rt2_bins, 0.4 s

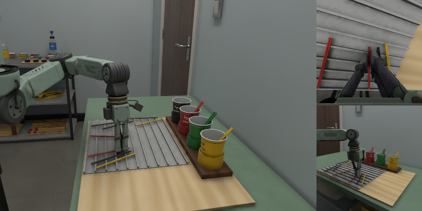R 575 -2 37, 4 -15 -99, 24 -96 16, 6. Base. Camera 539 -736 455, 20 92 -35, 98 -20 4

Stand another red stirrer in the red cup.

0 128 128 152 128 128 128 238 128 128 128
